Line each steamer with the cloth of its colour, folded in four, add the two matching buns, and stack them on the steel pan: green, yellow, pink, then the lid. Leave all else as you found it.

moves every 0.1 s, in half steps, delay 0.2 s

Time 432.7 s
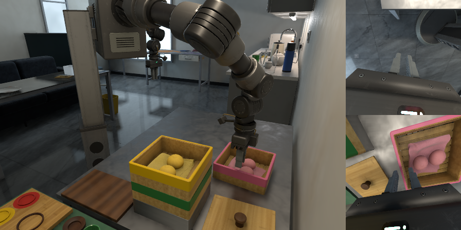C522 R556613412500600500551500586028e520502383 L463584619499600500436499423016e436491668

R500512497
R501524494
R499532493500502500500
R499538496
R499540498
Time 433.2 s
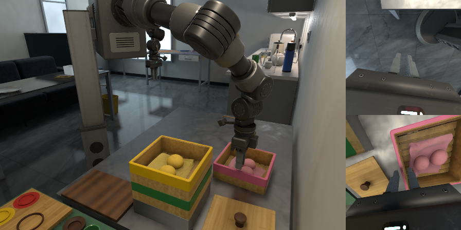C522 R556617411500600500552500585024e521504384 L463584619499600500436499423016e436491668

R499540498
R500536500
R500528500
R500518500
hold
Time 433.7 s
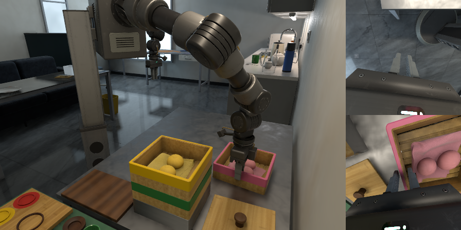C522 R555626411500600500552500585024e523510387 L463584619499600500436499423016e436491668

R498502501
hold
hold
R500500500500500500476
hold
